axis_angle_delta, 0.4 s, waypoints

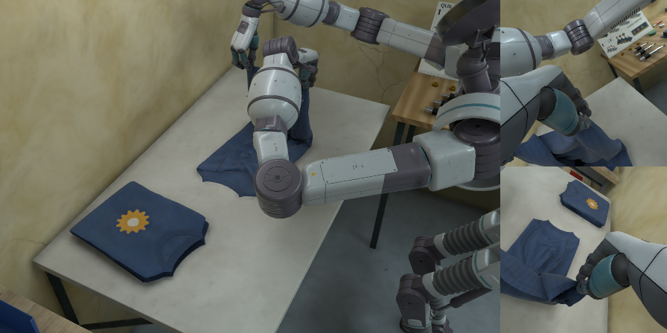R 837 -116 1098, -4 -23 -97, 28 93 -23, 0, tips 20 49 154, 30 67 155, 6 65 154. L 607 -84 1099, -3 -24 -97, 7 97 -24, 0, tips 21 -47 153, 30 -64 155, 6 -63 155. Base. Camera 153 1284 1989, 33 -68 -66, -90 -43 -1

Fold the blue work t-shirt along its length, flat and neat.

right position: 0.5 0.5 0.0; rotation: 0.08 -1.00 0.00 0.2; thumb: 0.3 2.1 -0.8; index: -0.1 -1.3 -0.5; middle: 0.0 -0.6 -0.3
left position: -0.3 0.7 0.0; rotation: -0.20 0.18 0.96 0.2; thumb: 0.2 -1.7 -0.6; index: -0.1 1.2 -0.5; middle: 0.0 0.5 -0.3
base: 0.0 0.0 0.0
